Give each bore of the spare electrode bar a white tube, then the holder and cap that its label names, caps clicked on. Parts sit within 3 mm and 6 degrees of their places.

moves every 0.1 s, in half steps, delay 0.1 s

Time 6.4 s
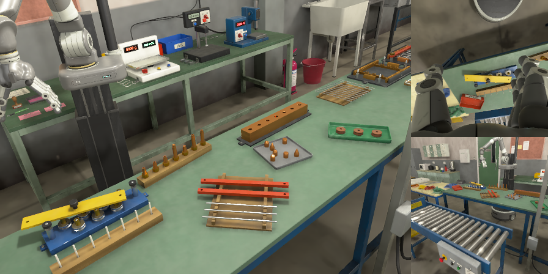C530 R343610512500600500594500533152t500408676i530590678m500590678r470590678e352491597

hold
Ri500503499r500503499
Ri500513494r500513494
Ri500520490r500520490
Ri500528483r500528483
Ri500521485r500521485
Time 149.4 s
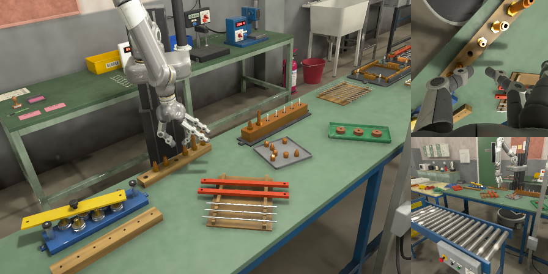C530 R460669537508600499599492491023t500476676i530624657m500522678r470622659e424510566

R413516450
R421516454
R441514464
R463512477
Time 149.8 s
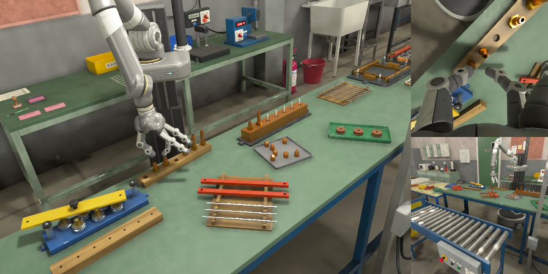C530 R443672528508600499599492491023t500476676i530624657m500522678r470622659e408515563

R483508490500500503500
hold
hold
R500498500500500500500
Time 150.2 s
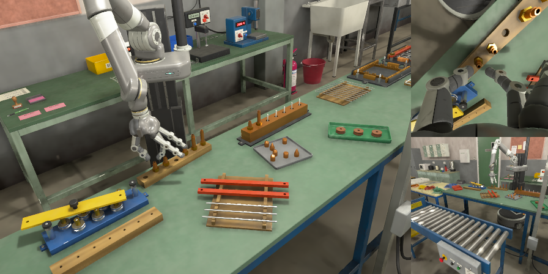C530 R438673525507600499599493491024t500476676i530624657m500522678r470622659e405517562

R500500500
hold
R501510502e497508492
R501522502
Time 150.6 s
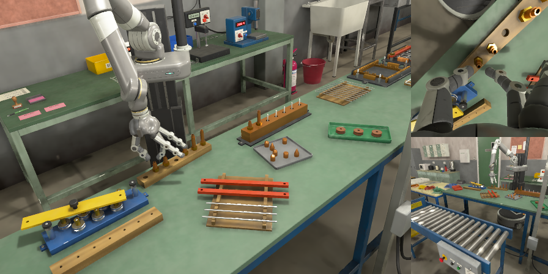C530 R438674525507600499599492491024t500476676i530624657m500522678r470623659e405517562

R500534500
R499538498t500504500m500496500r500502498
R502532499m500495500
R500524500t500505500
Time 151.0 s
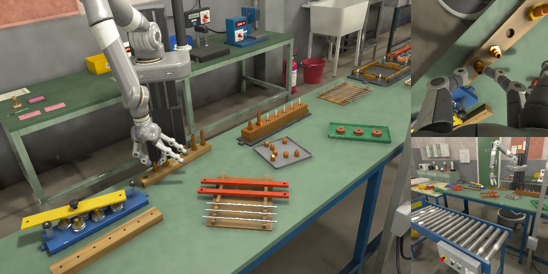C530 R438680525508600500599492491022t500476676i530624657m500522678r470622659e406522557

R500512500t500505500m500495500
Rt500504500m500495500
Rt500504499m500493498
Rt500505498i500496503m500491496r500501499
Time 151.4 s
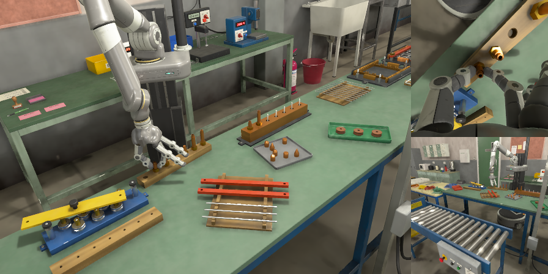C530 R438683525508600499599492491013t500481676i530624657m500517679r470622660e407524555

Rt500508497i500495505m500488495r500499501
Ri500495505r500498501
R500498500t500509497i500493505m500487495r500498501
R500482500t500509497i500497502m500486495r500499501
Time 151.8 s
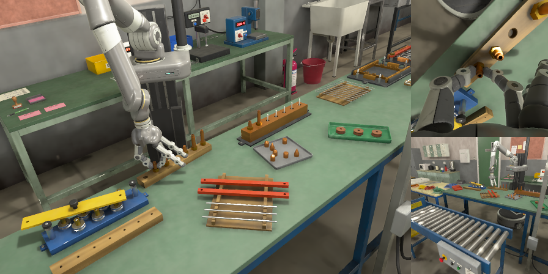C530 R438683525507600499599492491011t500481676i530621661m500516678r470620661e408524555

R498462501t500510496i500498501m500485494r500494504
R500444503t500511496i500496503m500484494
R504434502i500494504m500483493r500496503
R520440510t500512495m500482492r500496502
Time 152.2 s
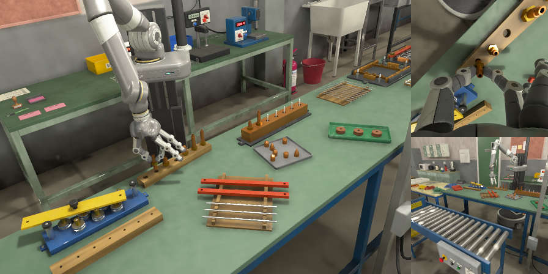C530 R438674525507600499599493491010t500482676i530614665m500516678r470613666e405519560

R541452525i500496502m500481492r500496503
R566460538t500513494i500497502m500480491r500496503
R582462547t500514495m500479491r500497502
R588464552t500514494i500498502m500477490
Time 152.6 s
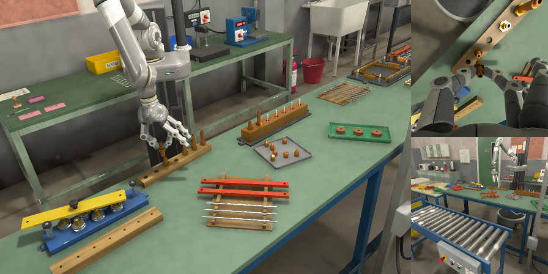C530 R449663531507600499599492491010t500482675i530609668m500516678r470610669e410510568

R588468552t500515494i500498502m500476489r500497501
R590472551
R590474551t500516493i500497501m500474488r500498501
R591476552
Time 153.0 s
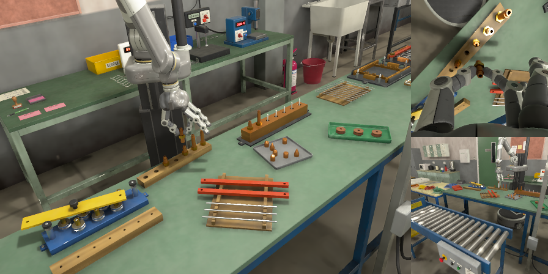C530 R469656543507600499599493491010t500483675i530607670m500516678r470606670e423503574

R589478553t500518492i500498501m500472486r500498502
R592478554i500498501m500471486r500497502
R592480554e542496513
R589482553t500520491i500497502m500469484r500497502
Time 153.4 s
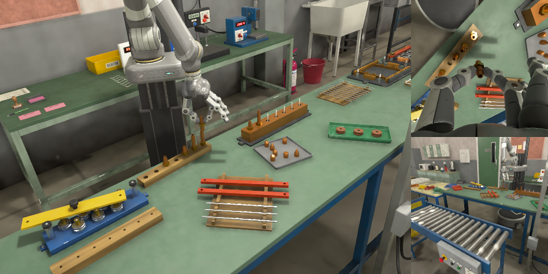C530 R490651555507600499599493491009t500483675i530604672m500515678r470604672e435500579

R588482555
R589484556t500521490i500497502m500467483r500497501
R590486558
R588488559t500522489i500497501m500465481r500497501
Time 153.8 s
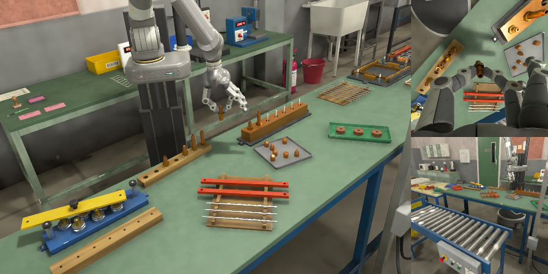C530 R510648567507600499599493491009t500483675i530601673m500515678r470600674e446500582

R588490559
R588492559t500523489i500497501m500463480r500498501
R587496560t500524489m500462479r500497501
R588500562i500497501m500462478r500497502
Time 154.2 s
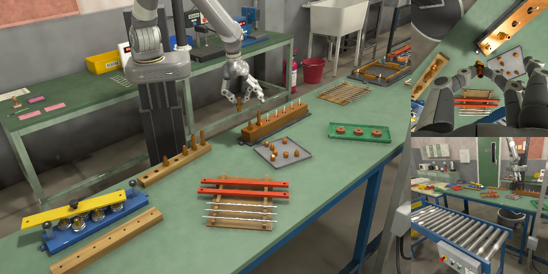C530 R530646580507600499599493491009t500483675i530598675m500515678r470598674e459502584

R588504562
R588510559
R584518557
R576532553
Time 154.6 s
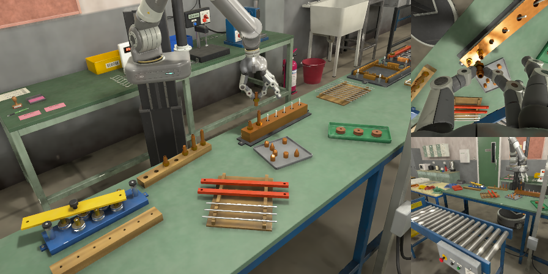C530 R548647592507600499599493491009t500483675i530595675m500515678r470596676e474508586

R564542542
R539542526
R516536511e526526495
R502520503
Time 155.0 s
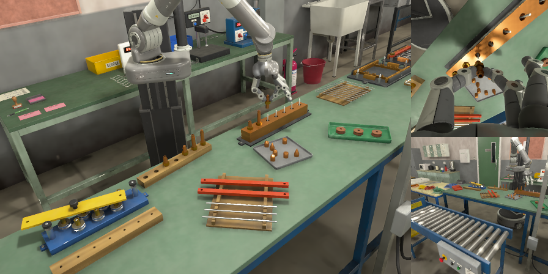C530 R562657602507600499599493491009t500483675i530595675m500515678r470596676e488517588

hold
hold
hold
R499498498
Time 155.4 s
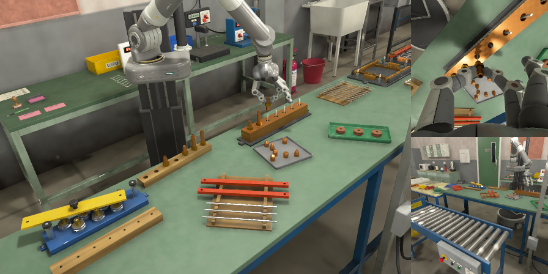C530 R562658602507600499599493491009t500483675i530595675m500515678r470596676e490519587

hold
R499498498
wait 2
R497514500500500497500
R497530500502500496500
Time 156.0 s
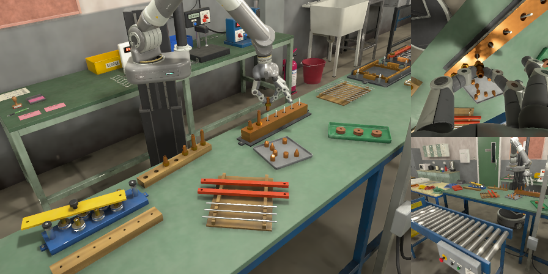C530 R562658602508600499599492491009t500483675i530595675m500515678r470596676e490518587

R497536500
R500536500
R501538502
R500540500
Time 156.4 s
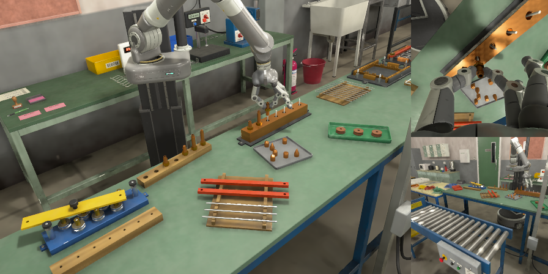C530 R562666602509600500599491491009t500483675i530595675m500515678r470596676e493522586

R499534498
R497526500499500498500
R497512500
R498504501
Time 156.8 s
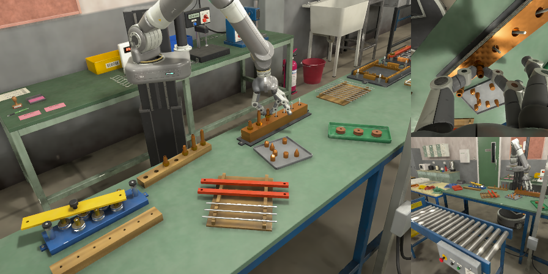C530 R562673602509600500599491491009t500483675i530595675m500515678r470596676e497526587

hold
hold
R500516500
R500528500
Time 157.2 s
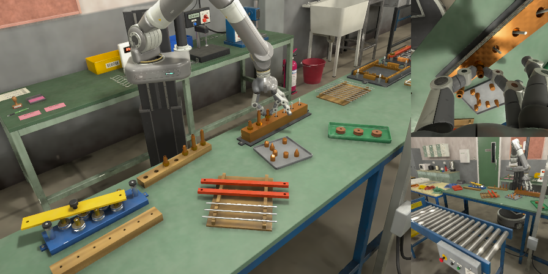C530 R562673602510600500599490491009t500484675i530595675m500515678r470596676e497526587

R500536500
R500534500
R498524501
hold
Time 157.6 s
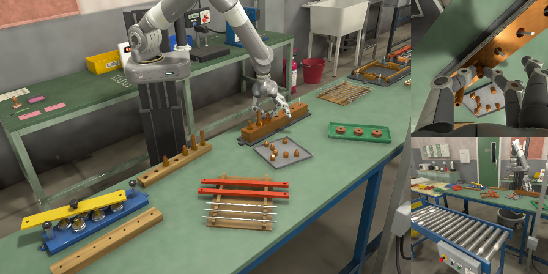C530 R562678602510600500599490491008t500483675i530595675m500515677r470596676e499529587

hold
R500512500
R500506500t500518492i500499501m500470486r500499500
R500502500t500506498i500500501m500489496
